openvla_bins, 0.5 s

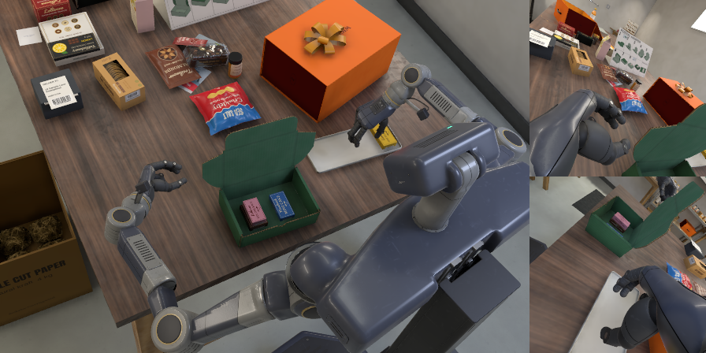R 300 -113 1805, -8 56 82, -91 30 -29, 58, tips 15 10 124, 24 83 125, 7 83 125, -10 40 66, -21 39 60. L -222 -3 1586, 77 -11 63, 48 75 -46, 23, tips 15 -28 124, 23 -66 126, 6 -66 125, -10 -40 66, -22 -39 60. Base. Camera 1496, 10 -56 -82

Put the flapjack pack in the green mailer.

184 89 177 129 127 126 154 128 128 128 128 128 128 128 128 128 128 128 128 128 128 128 128 128 128 128 128 128 62 128 128 128 128 128 128 128 128 128 128 128 128 128 128 128 128 128 128
